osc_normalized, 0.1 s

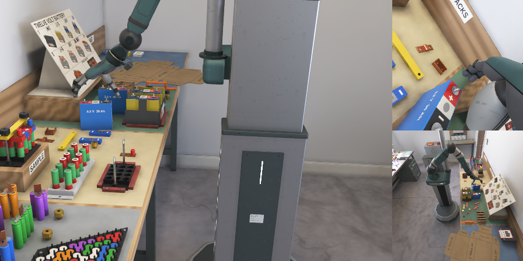R 33 573 942, 13 6 -99, -21 98 3, 96, tips 15 -25 115, 21 119 116, 4 120 117. Base. Camera -1457 184 1431, 93 2 -37, 4 -100 4

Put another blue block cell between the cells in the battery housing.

[0.000, 0.001, -0.019, 0.000, 0.000, 0.000, -1.00, 0.000, 0.000, 0.000, 0.000, 0.000, 0.000, 0.000, 0.000, 0.000, 0.000, 0.000, 0.000]
